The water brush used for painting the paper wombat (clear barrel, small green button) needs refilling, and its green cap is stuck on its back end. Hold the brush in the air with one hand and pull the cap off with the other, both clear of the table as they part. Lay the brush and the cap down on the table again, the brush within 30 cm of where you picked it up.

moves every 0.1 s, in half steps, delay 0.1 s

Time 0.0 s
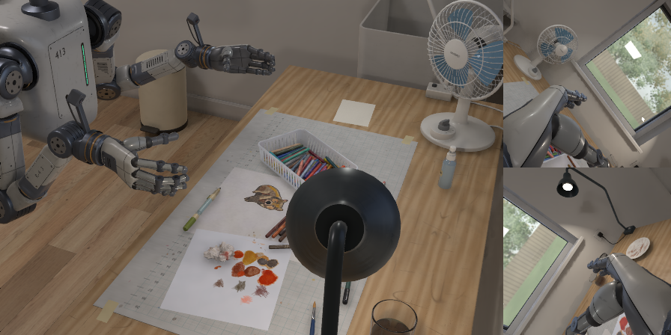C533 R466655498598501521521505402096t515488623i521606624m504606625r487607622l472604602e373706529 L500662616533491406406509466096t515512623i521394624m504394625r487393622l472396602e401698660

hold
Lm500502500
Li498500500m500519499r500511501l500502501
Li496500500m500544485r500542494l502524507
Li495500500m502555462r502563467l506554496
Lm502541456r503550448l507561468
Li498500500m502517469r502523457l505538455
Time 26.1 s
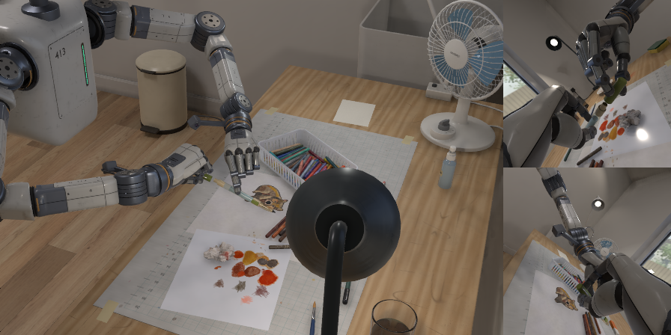C533 R475693542546575548543434561001t515536624i516559625m507545563r490543556l478542551e381670482 L494701537512579440502561579001t515464624i516440625m506456565r490458558l478459553e473653644

R490496503 L504502499
R492496503 L504502499
R496498501
hold
hold
hold
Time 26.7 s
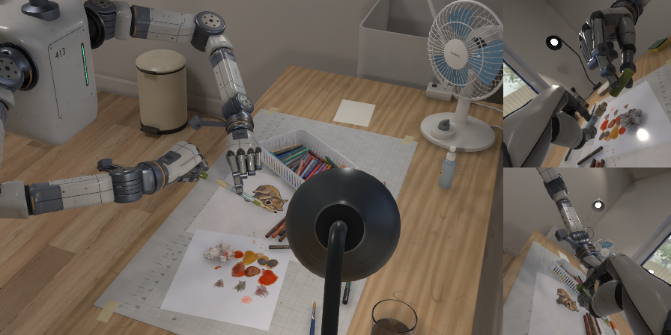C533 R473692542546575548543434561001t515536624i516559625m507545563r490543556l478542551e379669482 L495702537512579440502561579001t515464624i516440625m506456566r490458559l479459553e473653644

R493502488497500500500 L497504500503500498500
R486504471490500500500 L494508502510500493500
R476508443483502500500 L486514505516500488500
R468514427474502499500 L480520507521500482500
R474524437467502499500 L479522508525500479500
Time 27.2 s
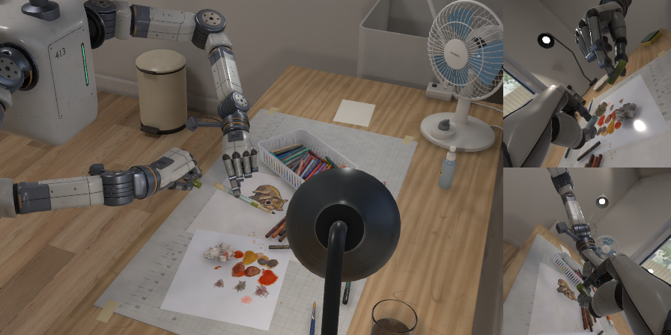C533 R469693533546579541544440567001t515536624i516559625m507545563r490543556l478542551e375666480 L493704538517583447506553584001t515464624i516440625m506456566r490458559l479459553e474651644

R486532458463502500500 L479522508525500479500
R493536470463502500500 L480524510525502479500
R493538473463502500500 L479524508526502481500
R493538473463502500500 L480524507526500481500i501507498
R494538475464502499500 L479524508525500479500i500506499e507480475
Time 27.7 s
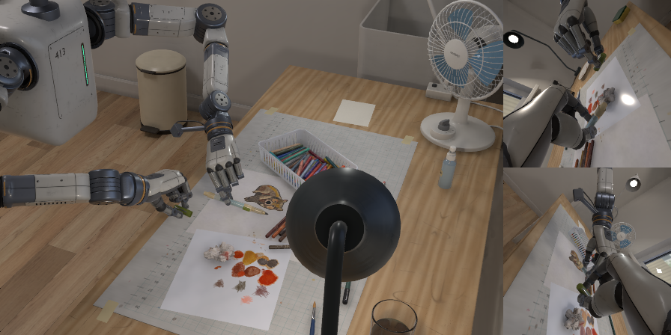C533 R465703522548587511545465582001t515536624i516559625m507545563r490543556l478542551e370659478 L489711541534588467515530594001t515464624i516440625m506456566r490458559l479459553e475646641

R494538475464502499500 L479524508525500479500
R494536475466502501500 L480524507525500479500i501507498
R494536475466502501500 L482526509523500481500t501492498i502509497m500500499r500500499l500500499
R495536479468500501500 L482528509523502483500t501494499i501506498
R497540485479500498500 L488536504514502489500
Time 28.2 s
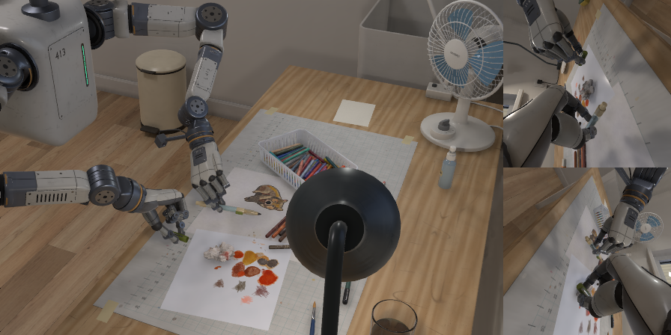C533 R464713514548586482546493588001t515536624i516559625m507545563r490543556l478542551e371658477 L484718544551585486518505598001t515464624i516441625m506456565r490458558l479459553e476643633

R498546491487500500500 L494542502506500495500m500500501
R499538496 L498534501r500500501l500500501
R500522500 L500518500
R498510501 L500508500
hold
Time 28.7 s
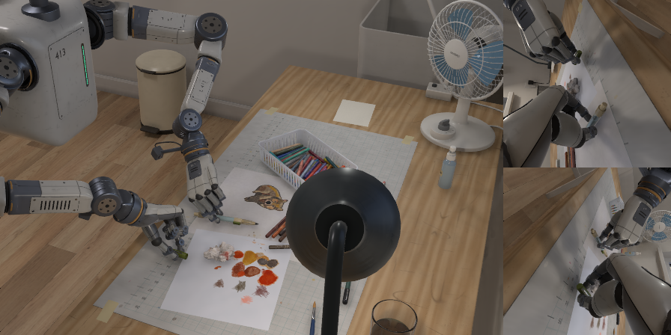C533 R464722512548584475546500589001t515536624i516559625m507545563r490543556l478542551e372661478 L483725545554584490519500598001t515464625i516440625m506456566r490458559l478459553e476648629

hold
L500500500
hold
R500504500t502509497
R500508500
R500512500
R500510500
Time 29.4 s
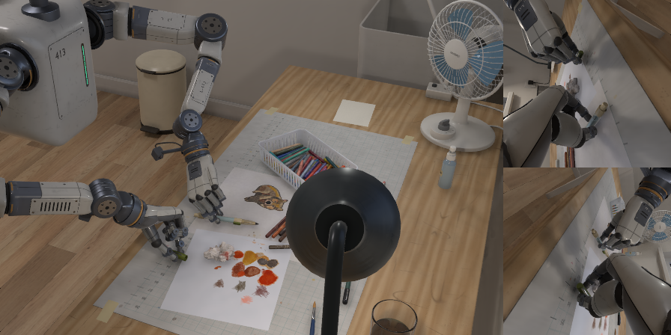C533 R464723512548584475546500589001t516536624i516559625m507545563r490543556l478542551e372662478 L483726544554584490519500598001t515464625i516440625m506456566r490458559l478459553e476648629

R500510500
R500510500499500498500
R500500500500500500500
hold
Lt500494498
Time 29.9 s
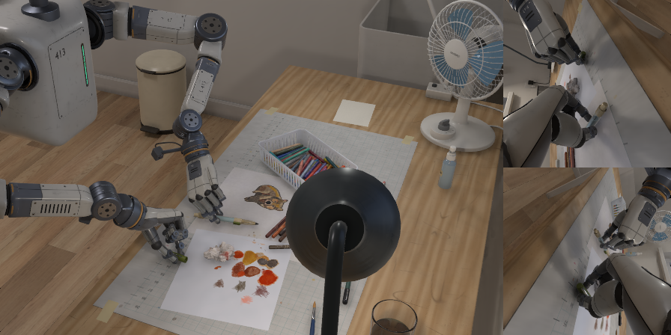C533 R464724512549584475546499589001t516536624i516559625m507545563r490543556l478542551e372662479 L483726544554584490519500598001t515464625i516440625m506456566r490458559l478459553e476648629

hold
hold
hold
hold
L500502500
L500504500
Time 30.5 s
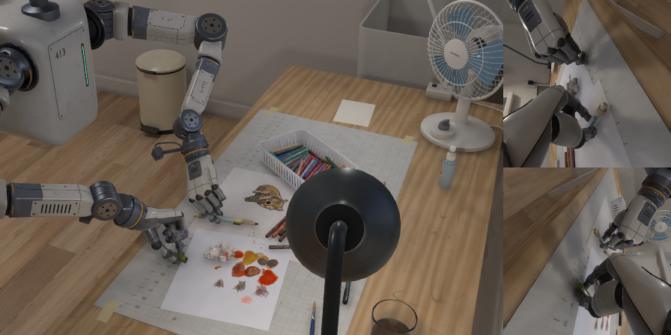C533 R464724512549584475546500589001t516536624i516559625m507545563r490543556l478542551e372662479 L483726544554584490519500598001t515464625i516440625m506456566r490458559l478459553e476648629

R499500498 L500506500
L500508500
R501500502 L500500500t501492497i501507498
Lm500500499r499500499l501500499
Lt501492498
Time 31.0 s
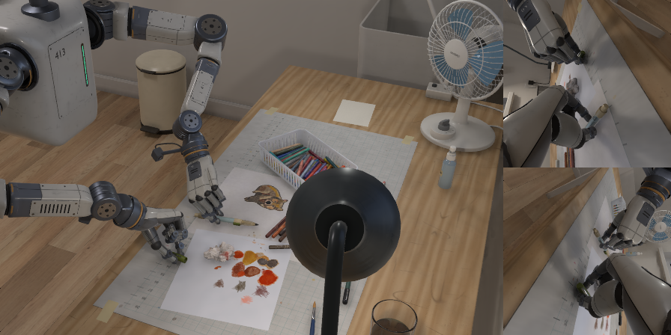C533 R464724512549584475546500589001t516536624i516559625m507545563r490543556l478542551e372662478 L483726544554584490519500598001t515464624i516440625m506456566r490458559l478459553e476649629

hold
Rt499509498
hold
Rt500505499i501496499 Lt500496499i500504499
Rt501500500i500499500 Lt500499500i500501500
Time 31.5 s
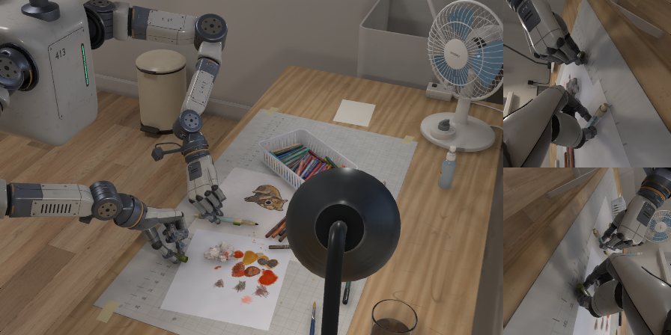C533 R464724512549584475546500589001t515536624i516559625m507545563r490543556l478542551e372662479 L483726544554584490519500598001t515464625i516440625m506456565r490458558l479459553e476649629

Rt501498500i500502500 Lt500502500i500498500
Rt501496500i500504500 Lt500504500i500496500
Rt500493500i499506500m500500502r500499502l500499501 Lt501510500i500492500m500500502r500500502l500501501
Rt499492499i499506500m500499505r500498504l500498504 Li499491500m500501505r500500503
Rt499493500i499503500m500497506r500497505l501497504 Lt500505500i499492500m500500504r500500504l501502503
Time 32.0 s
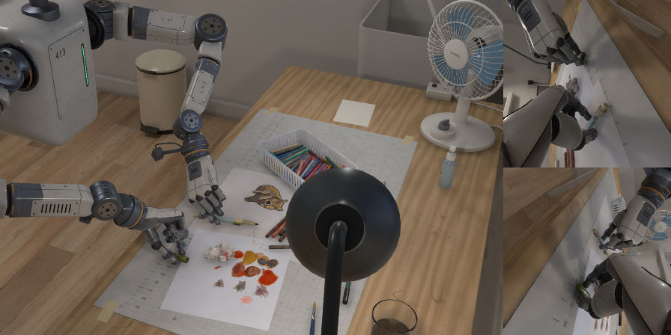C533 R464724512549584475546499589006t516533624i516562625m507545563r490543556l478542551e372662479 L483726544554584490519500598006t514467625i516438625m506456565r490458558l479459553e476649629

Rt500497500i500501500m500499506r500499506l501499505 Lm500499504r500500504l501501505
R500496500l500500503 L500496500i500502500m500500502r500500502
R500488500m499501504r500500504l500500503 L500486500i500504500m500500502r500500502
R499472498t500499500i500502500 L500472503t500502500i500502500m500500502r500500502l500500502
R496452495m500500502r500500502l500500502 L499454506m500500502
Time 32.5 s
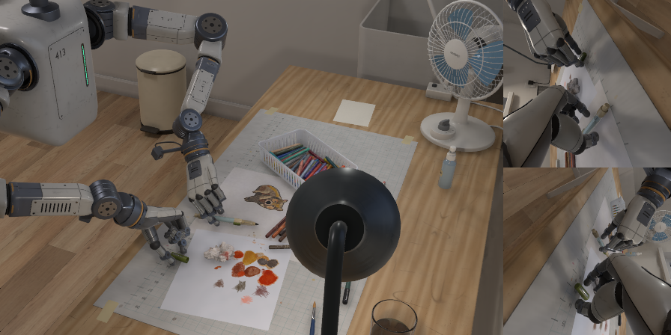C533 R464723512549584475546499589014t515526624i515567625m507543571r490541564l478539557e372662478 L483725544554584490519500598016t515474625i515431625m506456571r490458563l479461558e476648629

R491440492t500489500i500511500m500500502r500500501 L498442511t500510500i500491500m500500502r500501501
R484440485t500489500i500511500 L499442523t500511500i500490500r500501501
R478444477 L501444532m500500501
R475446473l501500500 L501446534e492448533
R475448476 L499448533
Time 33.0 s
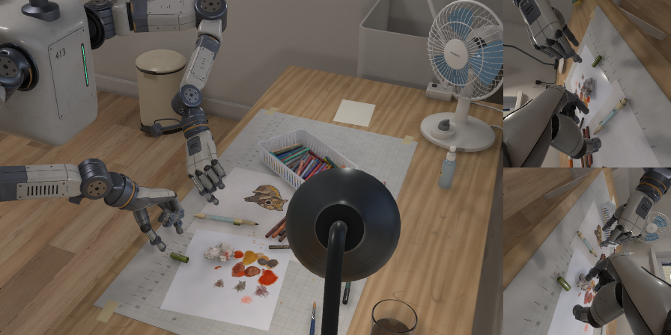C533 R460708509549584475546500589030t515516624i515579625m506543574r490540566l478539559e366654477 L483710549554584490519500598031t515485625i515422625m506456574r490459566l479461560e476637636

R477452479502500499500 L500454530
R483462483 L498464524
R489478488 L499476516
R494488492 L502486509
hold
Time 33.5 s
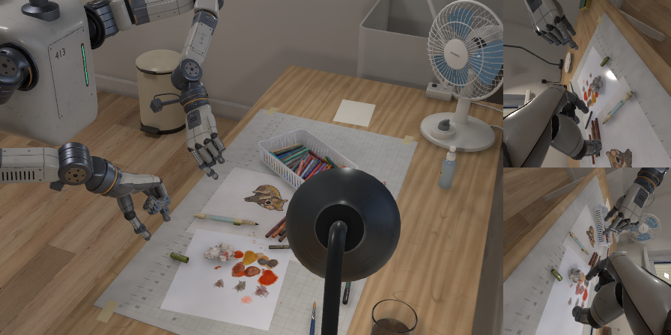C533 R455698504549583475546499589032t515514624i515579625m506543574r490540566l479539559e358646477 L482699556554584490519500598033t515486625i515421625m506456574r490459566l479461560e473626644

hold
R500500500
hold
hold
hold
